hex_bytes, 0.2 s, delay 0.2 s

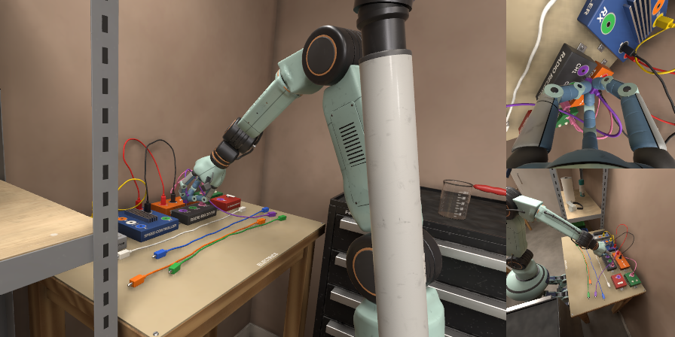R -168 279 954, -57 78 27, -71 -63 33, 6, tips 0 -7 143, 12 4 145, -13 4 145. Base. Camera 356, 1 19 98, 100 -8 0

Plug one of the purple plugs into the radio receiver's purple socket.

7FA803804800800800FFF800800800800800800800800800800800800
